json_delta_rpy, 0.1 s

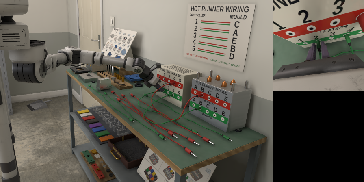R 948 94 65, 72 2 -70, 2 -100 -2, 18. Base. Camera 147 -995 505, 48 82 -32, 87 -50 3

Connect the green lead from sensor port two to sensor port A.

{"arm": {"position": {"x": -3.0, "y": -0.2, "z": 6.9}, "rotation": {"roll": 0.0, "pitch": -0.1, "yaw": -0.6}}}
